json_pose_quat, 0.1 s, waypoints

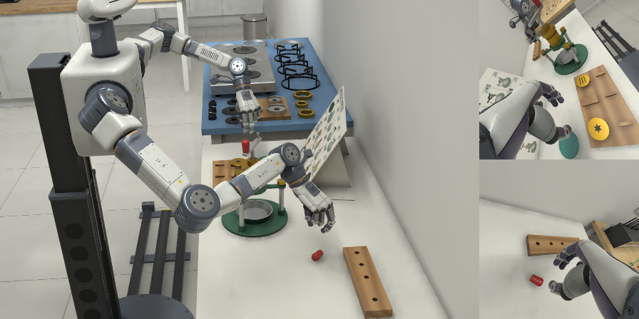R 624 -225 123, 0 0 -100, 78 -62 0, 30, tips 15 24 124, 23 69 125, 7 69 126, -10 40 66, -21 40 59. L 444 355 173, 0 0 -100, -26 97 0, 46, tips 15 -17 124, 24 -77 126, 7 -77 125, -10 -40 66, -22 -39 60. Base. Camera 390 -1558 1047, 1 89 -47, 100 -4 -4
{"right": {"position": [0.624, -0.225, 0.123], "rotation": [0.002, -0.901, -0.433, 0.001], "gripper": 0.030, "thumb": [0.015, 0.024, 0.124], "index": [0.023, 0.069, 0.125], "middle": [0.007, 0.069, 0.126], "ring": [-0.010, 0.040, 0.066], "little": [-0.021, 0.040, 0.059]}, "left": {"position": [0.444, 0.355, 0.173], "rotation": [0.000, -0.131, 0.991, 0.000], "gripper": 0.046, "thumb": [0.015, -0.017, 0.124], "index": [0.024, -0.077, 0.126], "middle": [0.007, -0.077, 0.125], "ring": [-0.010, -0.040, 0.066], "little": [-0.022, -0.039, 0.060]}, "base": [0.000, 0.000, 0.000]}

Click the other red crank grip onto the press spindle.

{"right": {"position": [0.625, -0.225, 0.070], "rotation": [0.002, -0.901, -0.434, 0.000], "gripper": 0.035, "thumb": [0.015, 0.021, 0.124], "index": [0.023, 0.072, 0.125], "middle": [0.007, 0.072, 0.126], "ring": [-0.010, 0.040, 0.067], "little": [-0.022, 0.040, 0.058]}, "left": {"position": [0.443, 0.354, 0.173], "gripper": 0.045, "thumb": [0.016, -0.015, 0.124], "middle": [0.006, -0.078, 0.125], "little": [-0.021, -0.039, 0.060]}}
